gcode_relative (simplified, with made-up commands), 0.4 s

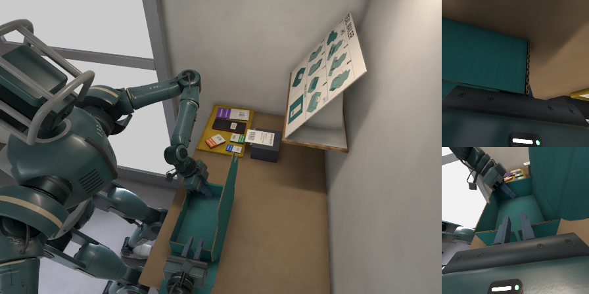R 436 -130 866, 5 97 -25, 100 -5 2, 21. L 438 85 821, 51 -4 -86, 7 100 -1, 10. Base. Camera 565 -461 1637, -10 69 -72, 99 15 0

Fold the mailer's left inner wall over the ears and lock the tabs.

T1 G91 G1 X0.0 Y0.0 Z0.0 A0.0 B0.0 C0.0 S22.6
T2 G91 G1 X0.0 Y0.1 Z0.0 A-0.2 B0.1 C-0.3 S8.3
